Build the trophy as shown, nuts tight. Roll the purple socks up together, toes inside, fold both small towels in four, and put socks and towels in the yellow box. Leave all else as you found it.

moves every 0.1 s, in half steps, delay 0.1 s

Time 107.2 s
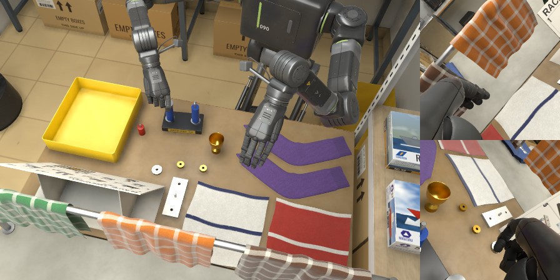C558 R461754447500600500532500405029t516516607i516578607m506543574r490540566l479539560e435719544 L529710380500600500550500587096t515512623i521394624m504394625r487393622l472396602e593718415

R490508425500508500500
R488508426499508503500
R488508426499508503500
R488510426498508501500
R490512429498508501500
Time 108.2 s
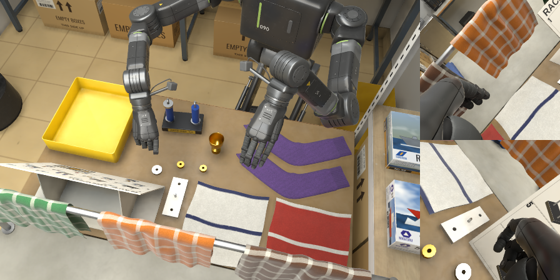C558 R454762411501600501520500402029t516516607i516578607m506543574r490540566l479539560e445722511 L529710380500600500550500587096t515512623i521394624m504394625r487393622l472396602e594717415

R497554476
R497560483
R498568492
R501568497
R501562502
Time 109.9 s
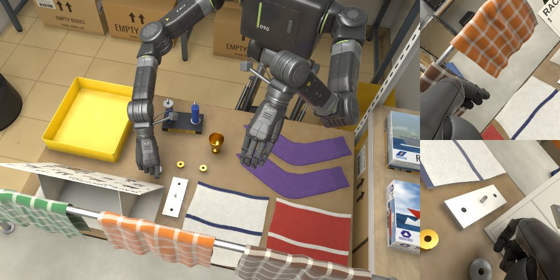C558 R453790405500600500518500402029t516516607i516578607m506543574r490540566l479539560e452734506 L529710380500600500550500587096t515512623i521394624m504394625r487393622l472396602e594718415

R501518502
R501518502
R501514502
R501512502
R501508502
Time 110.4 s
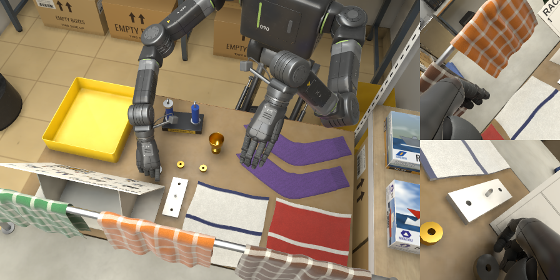C558 R453795405500600500518500402029t516516607i516578607m506543574r490540566l479539560e453737505 L529710380500600500550500587096t515512623i521394624m504394625r487393622l472396602e594718415

R501504502
R501500502
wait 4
R501500502
hold
Rt500499500
hold
hold
Rt501505499i500495500
hold
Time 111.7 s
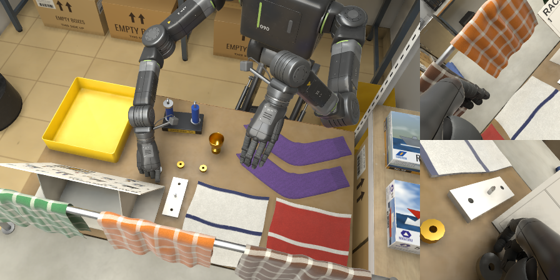C558 R453796405500600500518500402029t516516607i516578607m506543574r490540566l479539560e454737505 L529710380500600500550500587096t515512623i521394624m504394625r487393622l472396602e594718415

Rt501505500
Rt500503500i500495500
hold
Rt500502500i500496501
Rt500498500i500500501
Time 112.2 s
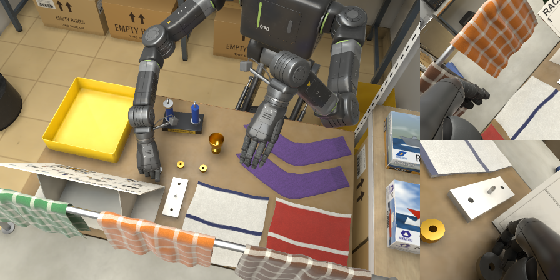C558 R453796405500600500518500402020t517522606i517571607m506543574r490540566l479539560e454737505 L529710380500600500550500587096t515512623i521394624m504394625r487393622l472396602e594718415

Rt500499500i500498500m500500499r500500499l500500499
Rt500501499i501497499m500500497r500500497l500500497
Rt500504499i501495499
Rm500500497r500500497l501500497
Rm500500497r500500497l501501498
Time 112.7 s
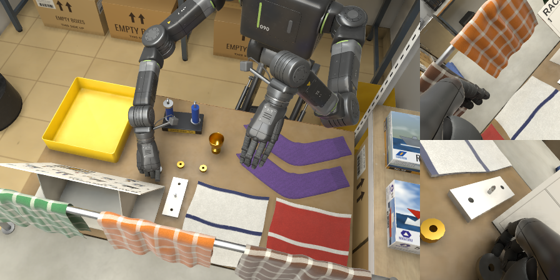C558 R453796405500600500518500402019t517522606i517569607m506543572r490540563l479539557e454737505 L529710380500600500550500587096t515512623i521394624m504394625r487393622l472396602e594718415

Rt500503499i500496499m500500497l501501498
Rm500500497r500500497l500500498
R501498502m500500497r500501497l500500498
hold
R501494502m500501498l500501499
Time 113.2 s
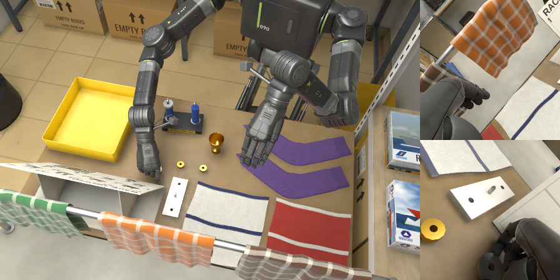C558 R453796405500600500518500402018t517523606i517569607m506544567r490540559l479540554e454737505 L529710380500600500550500587096t515512623i521394624m504394625r487393622l472396602e594718415

R501490502e496490498
R501486502m500501498r500501499l500501499
R501482502500502500500
R501482502
R501480502
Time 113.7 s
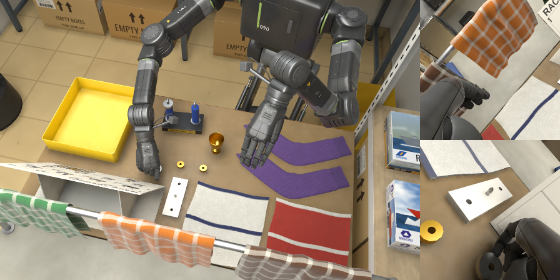C558 R453795405500600500518500402018t517523606i517569608m506545564r490542558l478541552e453736505 L529710380500600500550500587096t515512623i521394624m504394625r487393622l472396602e594718415

R503478501
R503474501
R501464502
R501454502
R502444503
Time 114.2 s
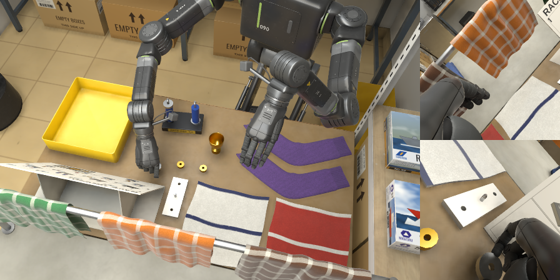C558 R453789405500600500517500402018t517523606i517569608m506545564r490542558l478541552e452733506 L529710380500600500550500587096t515512623i521394624m504394625r487393622l472396602e594718415

R506436506500498500500
R511430514
R516430523500496500500
R521434532500496500500e478470525
R525438538500494500500
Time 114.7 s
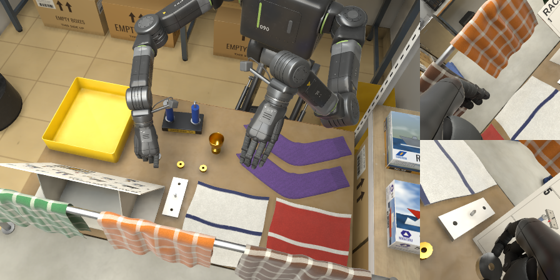C558 R454774407500600500519500402018t517523606i517569608m506545564r490542558l478541552e448728509 L529710380500600500550500587096t515512623i521394624m504394625r487393622l472396602e594718415

R531440544502494499500
R535442547502492499500
R536446548
R535454551500494500500
R537464555
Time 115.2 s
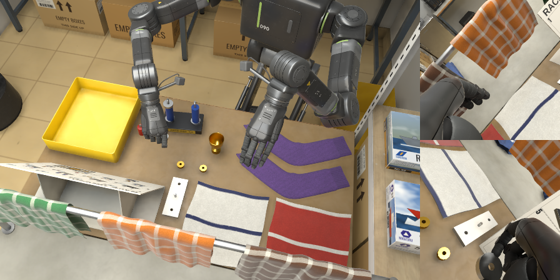C558 R462760418500600500524500403018t517523606i517569608m506545564r490542558l478541552e442722517 L529710380500600500550500587096t515512623i521394624m504394625r487393622l472396602e594717415

R539472558502496499500
R544484562502498499500
R545494564e487496540
R546498566e486494543
R546500566e488492542
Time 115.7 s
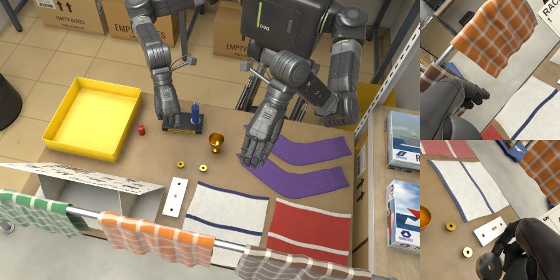C558 R471754432500600500526500403018t517523606i517569608m506545564r490542558l478541552e438720528 L529710380500600500550500587096t515512623i521394624m504394625r487393622l472396602e594717415

R546498566e491498540
R545498564e494500536
R542500559e495500531
R538502552
R527506537
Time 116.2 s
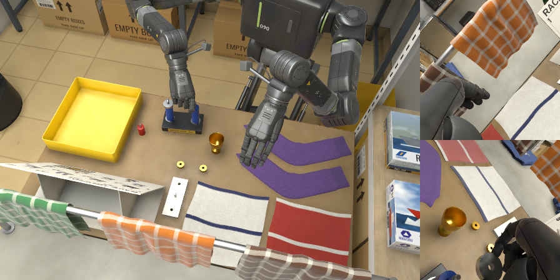C558 R482755448500600500526500403018t517523606i517569608m506545564r490542558l478541552e436719538 L529710380500600500550500587096t515512623i521394624m504394625r487393622l472396602e594718415

R517510525
R510512513
R506512506
hold
hold
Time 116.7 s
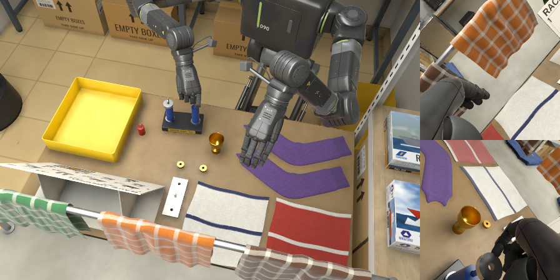C558 R486757454500600500526500403018t517523606i517569608m506545564r490542558l478541552e436720541 L529710380500600500550500587096t515512623i521394624m504394625r487393622l472396602e594717415

hold
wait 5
R504500500
R503502498
R502506499
R500506500
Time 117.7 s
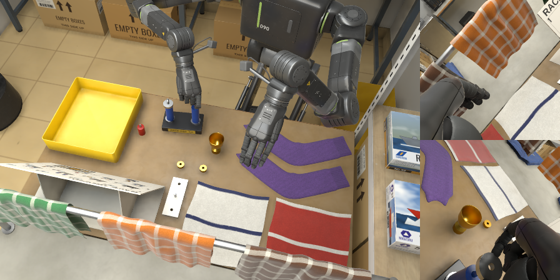C558 R486758453500600500526500403018t517523606i517569608m506545564r490542558l478541552e436721541 L529710380500600500550500587096t515512623i521394624m504394625r487393622l472396602e594717415

R501506502
R503506501
R504506502
R504506502
R501506502
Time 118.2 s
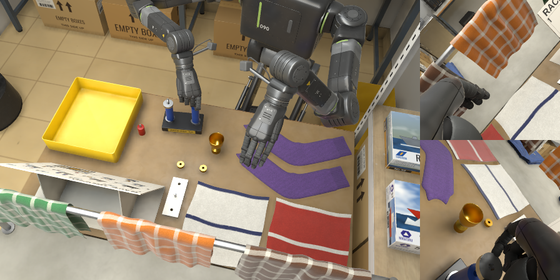C558 R486760453500600500526500403018t517523606i517569608m506545564r490542558l478541552e436721541 L529710380500600500550500587096t515512623i521394624m504394625r487393622l472396602e594717415

R503508501
R503510501
R503512501
R501514502
R501516502
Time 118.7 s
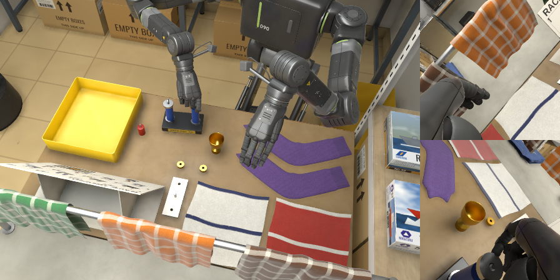C558 R486763453500600500526500403018t517524606i517569607m506545564r490542558l478541552e436723541 L529710380500600500550500587096t515512623i521394624m504394625r487393622l472396602e594717415

R503512501
R503506501
hold
Rt498501500i501495499r500501500
hold
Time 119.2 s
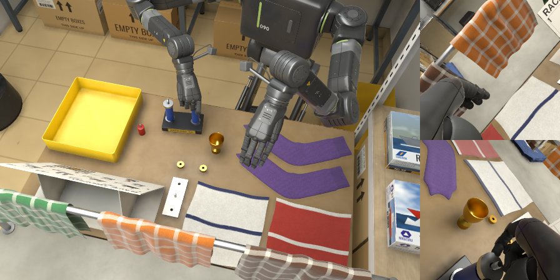C558 R486766453500600500526500403018t517524606i517569607m506545564r490542558l478541552e436724542 L529710380500600500550500587096t515512623i521394624m504394625r487393622l472396602e594717415

hold
hold
Rt500501499i500498499
Rt501500500i499500500
Rt500499500i500501500
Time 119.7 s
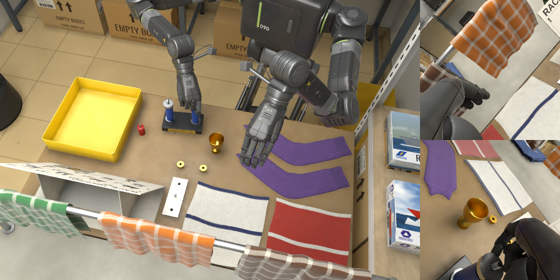C558 R486766453500600500526500403018t516524607i517569608m506545564r490543558l478541552e436724542 L529710380500600500550500587096t515512623i521394624m504394625r487393622l472396602e594717415

Rt500498500i500501500
Rt499497500i500502500
Rt499497500i500503499
Rt499494501i499508500m500499504r500500502l500499502
Rt500496500m500499507r500501504l501498503
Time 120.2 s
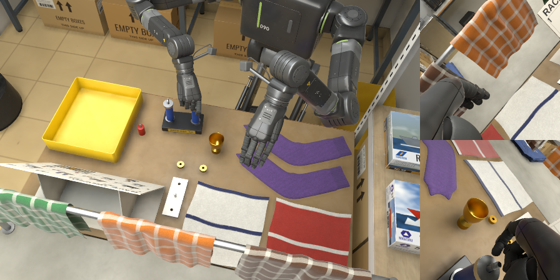C558 R486766453500600500526500403023t515520607i517572608m506545564r490543558l478541552e436724542 L529710380500600500550500587096t515512623i521394624m504394625r487393622l472396602e594717415

Ri499504500m500499507r500498506l500499502
Rm500500505r500499503l500500502
Rm500500503r499500502l500500502
Rm500500502r500500502
Rl500500502
Rm500500501
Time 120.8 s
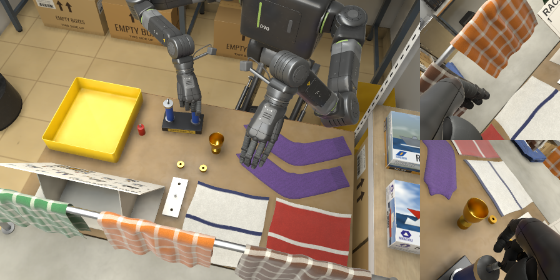C558 R486766453500600500526500403029t515516607i516578608m506543574r490541565l478540557e436724542 L529710380500600500550500587096t515512623i521394624m504394625r487393622l472396602e594717415

Rr500499501l500500502
R501496502
R501486502r500499501l501500501
R503474501
R503462501
R503454501l500499501
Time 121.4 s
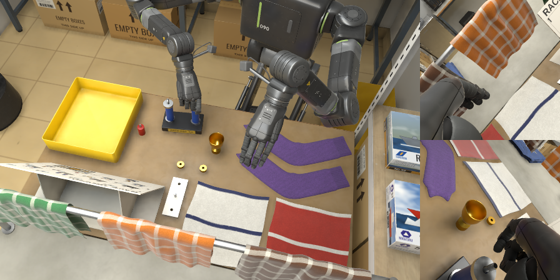C558 R486763453500600500526500403029t515516607i516578608m506543574r490540566l479540559e436723542 L529710380500600500550500587096t515512623i521394624m504394625r487393622l472396602e594717415

R503450501
R503452501
R502462499
R501474502
R501488502
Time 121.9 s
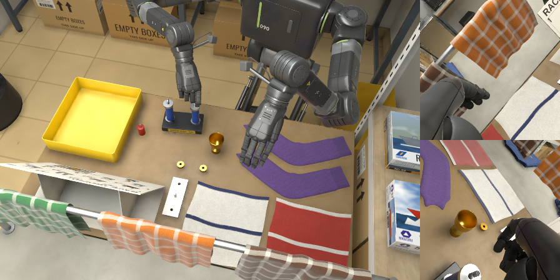C558 R486752453500600500526500403029t515516607i516578608m506543574r490540566l478539560e436719540 L529710380500600500550500587096t515512623i521394624m504394625r487393622l472396602e594717415

hold
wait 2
Rt501498504i499503506
Rt504491512i499512514
Rt500482516i499521515
Rt497476511i500522508
